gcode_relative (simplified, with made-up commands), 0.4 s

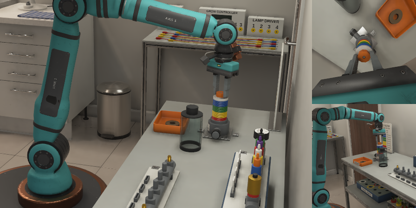R 687 201 164, 0 0 -100, -93 37 0, 35. Camera 1161 -1556 767, -36 87 -34, 92 39 2

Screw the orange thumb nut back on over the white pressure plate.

G91 G1 X0.0 Y0.0 Z0.0 A-0.1 B0.0 C-45.4 S0.4
